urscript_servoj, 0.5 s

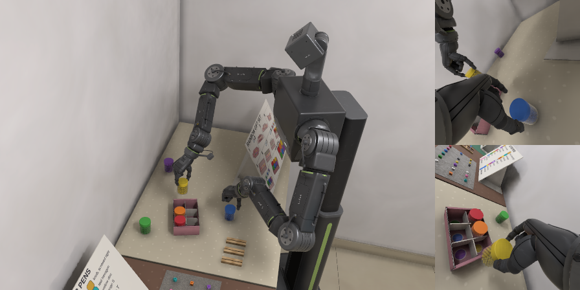R joints 77 41 -116 107 26 -37 70, 487 -98 142, 2 1 -100, 84 54 3, 26, tips 14 11 105, 14 63 106, 5 38 53, -8 36 47, -18 35 43. L joints 16 35 -74 122 5 -57 32, 291 -5 89, 2 -3 -100, -64 76 -4, 44, tips 12 -1 105, 13 -78 105, 5 -37 62, -8 -34 56, -18 -33 50. Torso joints 854. Base. Camera 620 1260 1335, -16 -79 -59, -99 15 6
servoj([1.3519, 0.7240, -2.0289, 1.8672, 0.4571, -0.6541, 1.2181]) # right
rq_move(172) # right
set_thumb([0.014, 0.011, 0.105]) # right
set_index([0.014, 0.063, 0.106]) # right
set_middle([0.005, 0.038, 0.053]) # right
set_ring([-0.008, 0.036, 0.047]) # right
set_little([-0.018, 0.035, 0.043]) # right
servoj([0.2841, 0.6117, -1.2968, 2.1300, 0.0845, -1.0014, 0.5661]) # left
rq_move(116) # left
set_thumb([0.012, -0.001, 0.105]) # left
set_index([0.013, -0.078, 0.105]) # left
set_middle([0.005, -0.037, 0.062]) # left
set_ring([-0.008, -0.034, 0.056]) # left
set_little([-0.018, -0.033, 0.050]) # left
set_torso([0.854])
set_base([0.000, 0.000, 0.0000])

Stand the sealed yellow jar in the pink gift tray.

servoj([1.3717, 0.5874, -2.0711, 1.7234, 0.5510, -0.5097, 1.0825]) # right
rq_move(216) # right
set_thumb([0.014, 0.023, 0.103]) # right
set_index([0.014, 0.050, 0.103]) # right
set_ring([-0.008, 0.037, 0.046]) # right
servoj([0.2843, 0.6122, -1.2968, 2.1306, 0.0854, -1.0015, 0.5656]) # left
rq_move(117) # left
set_base([0.000, 0.000, -0.0002])
